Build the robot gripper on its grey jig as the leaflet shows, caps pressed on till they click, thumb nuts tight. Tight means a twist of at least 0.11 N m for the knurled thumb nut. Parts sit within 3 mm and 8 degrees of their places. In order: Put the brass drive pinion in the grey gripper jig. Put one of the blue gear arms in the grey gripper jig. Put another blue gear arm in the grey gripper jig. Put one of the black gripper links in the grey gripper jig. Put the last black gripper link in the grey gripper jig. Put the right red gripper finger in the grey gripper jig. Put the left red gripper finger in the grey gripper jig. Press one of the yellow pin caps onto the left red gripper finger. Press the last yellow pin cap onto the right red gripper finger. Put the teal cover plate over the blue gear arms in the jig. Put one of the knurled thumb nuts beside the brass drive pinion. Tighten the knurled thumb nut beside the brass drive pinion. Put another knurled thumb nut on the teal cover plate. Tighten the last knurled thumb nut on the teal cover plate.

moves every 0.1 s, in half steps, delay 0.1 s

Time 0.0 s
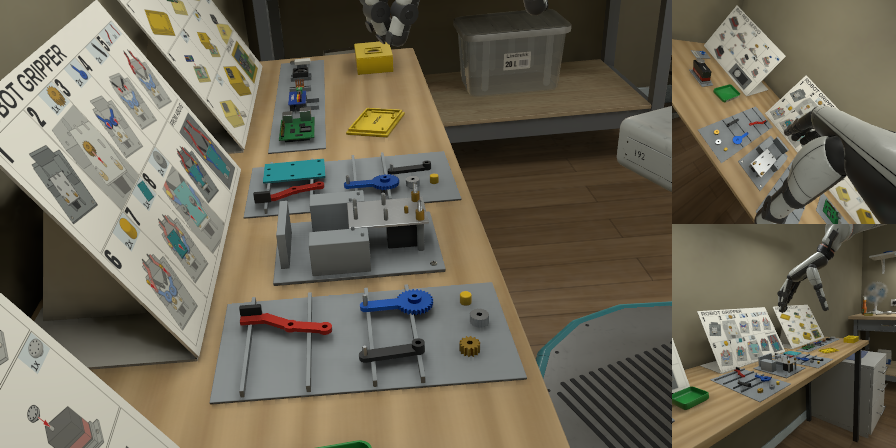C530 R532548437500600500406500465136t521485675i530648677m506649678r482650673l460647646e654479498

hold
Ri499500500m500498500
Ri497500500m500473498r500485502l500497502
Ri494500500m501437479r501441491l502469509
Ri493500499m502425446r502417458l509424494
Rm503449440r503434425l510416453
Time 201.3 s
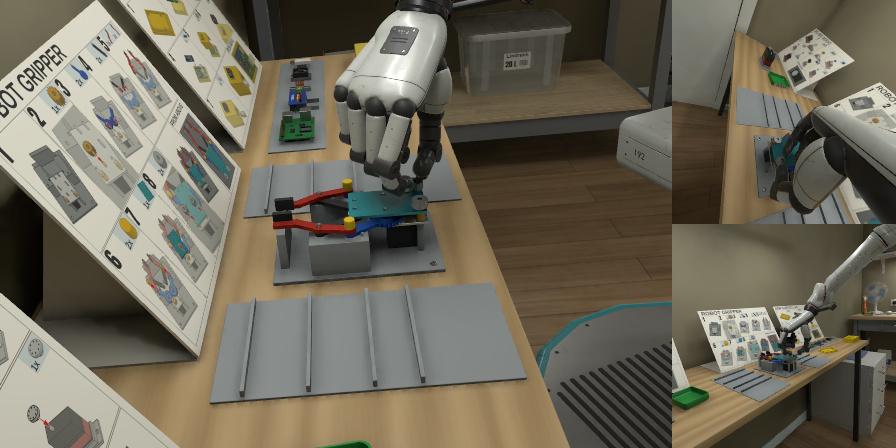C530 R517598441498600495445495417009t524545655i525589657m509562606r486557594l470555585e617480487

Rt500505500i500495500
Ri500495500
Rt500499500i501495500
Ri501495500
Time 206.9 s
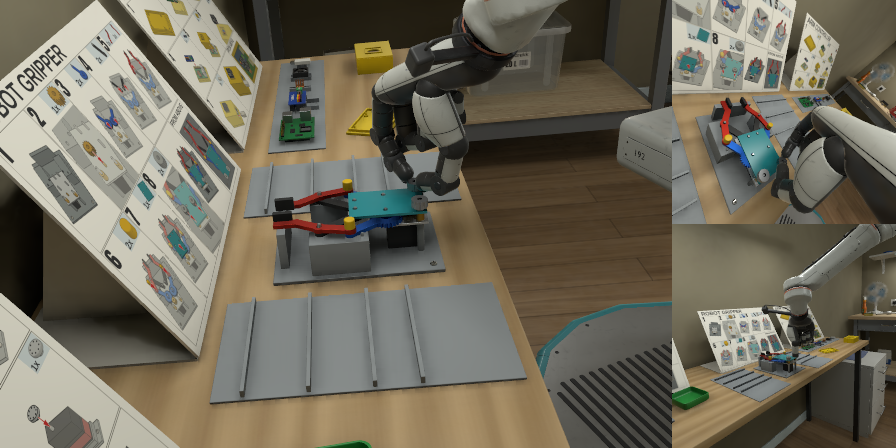C530 R519599442498600502446498584004t524548655i526582657m509564589r486561580l469559572e612484470

Rt500495500i499506500m500499502r500499501l500499501
Rt500494500i499506500m500499507r500499502l501498505
Rt500497500m500499508r500497509l500498504
Rt501500500m499500509r500498506l501498508
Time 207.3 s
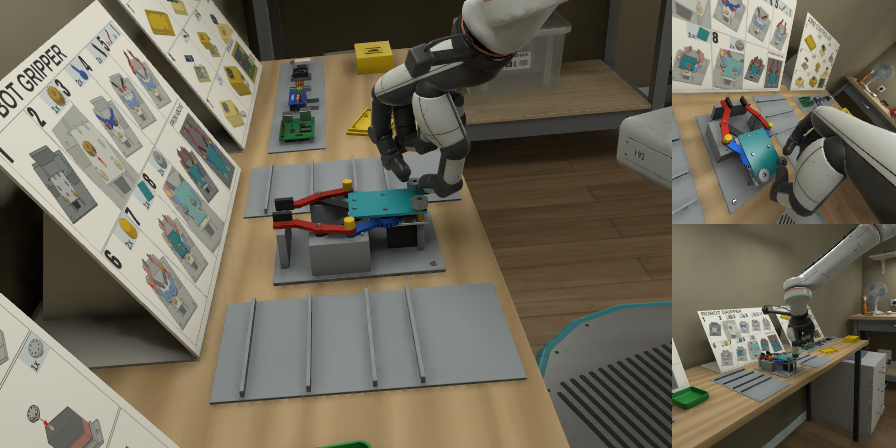C530 R519599442499600502446498584012t524542655i525589657m509563594r486560582l469557575e612484470

Rt500502500m499500508
Rm500500503r500500503l500500504
Rm500500503l501500503
Rm500500503r500500503
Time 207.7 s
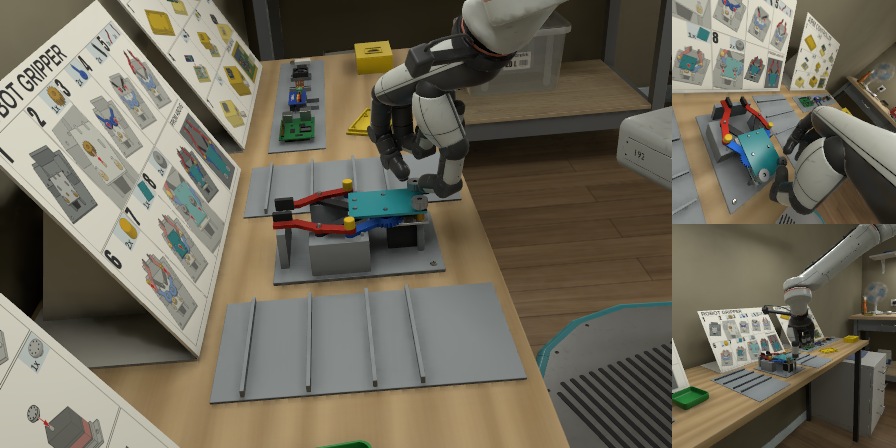C530 R519599442499600502446498584011t524544655i525590657m509562602r486558589l469556582e612484470

Rr500500503l501500502
R502500501500498500500t500501500i500498500m500500502r500499504l500500501
R502498501500488500500t500502499i500497499m500499500r500499502
R501496503500474500500t500501500i500499500m500500501r500500501
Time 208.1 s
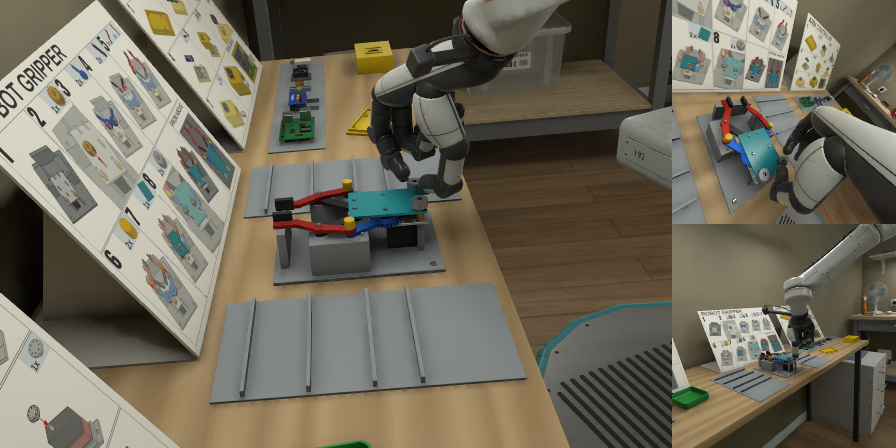C530 R519599442499600502445498583010t524544655i525589657m509562605r486557593l470556584e612484470

R501494503500456500500
R501496503499442502500
R501496503497436501500
R502494501497434501500
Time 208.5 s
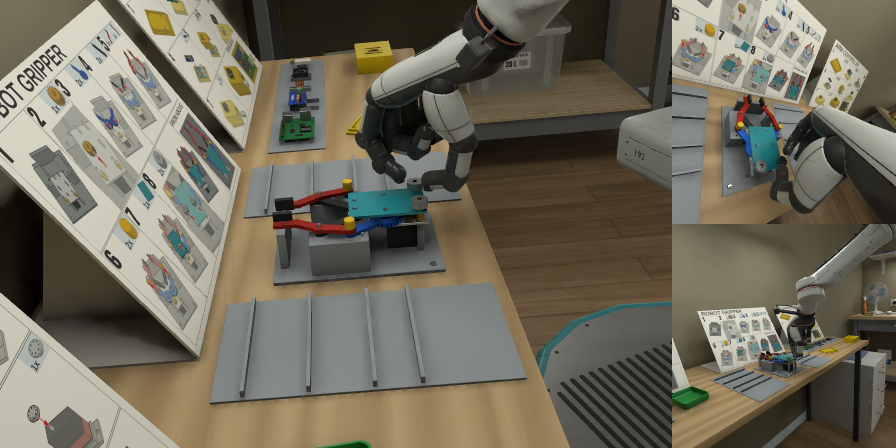C530 R518599442498600501419498558009t524545654i525589657m509562605r486557593l470556584e618481476

R502494501498434503500
R502496501498436503500
R499496502497444501500
R499496502497454501500
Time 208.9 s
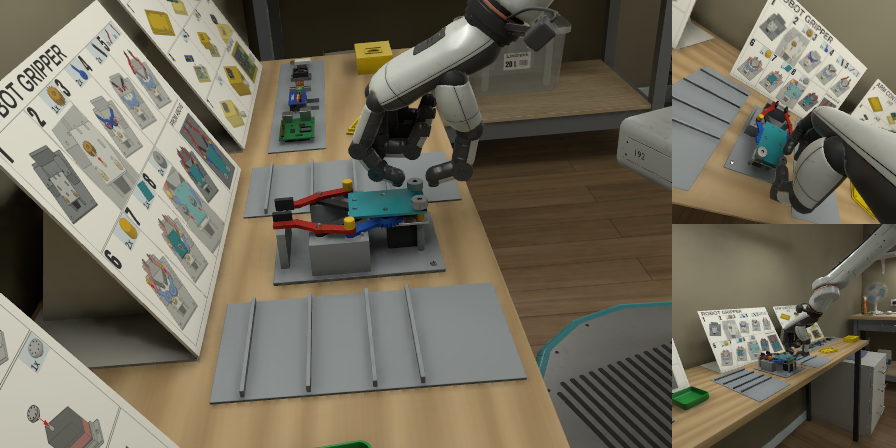C530 R518598442498600500401497513009t524545654i525589657m509562605r486557593l470556584e627478484

R499496502497460501500
R500498500497466501500
R497496501497476501500
R499496502499480502500
